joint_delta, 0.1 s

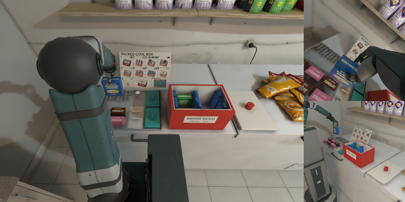R joints 81 15 111 16 12, 171 -543 336, 12 0 -99, 0 -100 0, 24, tips 15 20 124, 15 72 125, 7 45 63. Torso joints 755. Base. Head -90 48. Camera -59 94 865, 0 -67 -74, -100 0 0

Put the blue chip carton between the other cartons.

R500499500501500485t504529491i503473491m500500500 B438500501
